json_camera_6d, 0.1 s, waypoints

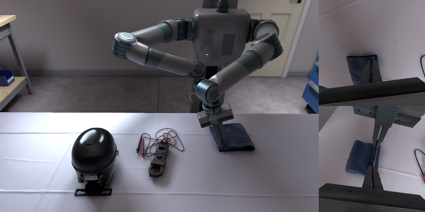R 254 81 1103, 35 94 6, -94 34 8, 3. L 264 146 1010, 34 77 54, -94 31 16, 5. Camera 733, 0 -83 -56
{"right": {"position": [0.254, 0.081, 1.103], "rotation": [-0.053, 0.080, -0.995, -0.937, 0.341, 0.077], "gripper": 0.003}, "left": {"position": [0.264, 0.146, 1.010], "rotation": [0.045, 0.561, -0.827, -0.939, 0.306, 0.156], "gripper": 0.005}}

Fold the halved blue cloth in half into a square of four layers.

{"right": {"position": [0.256, 0.081, 1.104], "rotation": [-0.047, 0.080, -0.996, -0.938, 0.339, 0.072], "gripper": 0.003}, "left": {"position": [0.267, 0.146, 1.009], "rotation": [0.045, 0.560, -0.827, -0.937, 0.310, 0.159], "gripper": 0.000}}
